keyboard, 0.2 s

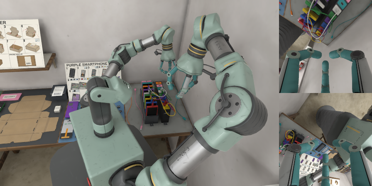R 153 438 519, -24 97 -10, -90 -26 -36, 44, tips 0 -30 147, 26 15 147, -26 15 147. L 194 633 923, 17 97 -17, 26 12 96, 22, tips 0 19 133, 16 -10 132, -16 -10 133. Base. Camera 1002, 1 66 75, 100 -2 0

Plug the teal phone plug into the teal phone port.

L> x1 B -1 -2 -3.7
